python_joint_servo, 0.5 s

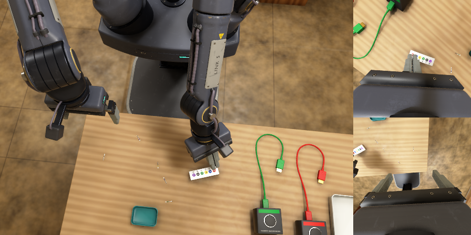R joints -13 27 6 85 -22 76 26, 484 -138 1024, 0 0 -100, 0 -100 0, 110. L joints -41 49 -38 106 -36 22 79, 529 172 850, 38 27 -88, 55 -84 -2, 2. Torso joints 479. Camera 709 87 1672, -35 -4 -94, -10 99 0
right.servo_j([-0.235, 0.476, 0.107, 1.483, -0.392, 1.324, 0.456])
right.gripper.move(0.110)
left.servo_j([-0.723, 0.862, -0.664, 1.846, -0.636, 0.381, 1.387])
left.gripper.move(0.002)
torso.move(0.479)

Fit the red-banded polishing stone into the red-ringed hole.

left.servo_j([-0.716, 0.899, -0.666, 1.838, -0.633, 0.355, 1.401])
left.gripper.move(0.000)
